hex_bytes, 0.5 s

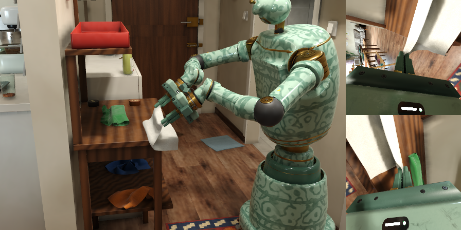R -65 465 1526, -76 61 -25, -60 -79 -12, 2. L -29 462 1305, -80 60 -6, 59 80 12, 2. Base. Camera 1324, 0 31 95, 100 0 0

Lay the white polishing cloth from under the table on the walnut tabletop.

80F67D7BB6AD7E67DBFD67FB98A7B4958810823FEE800800800
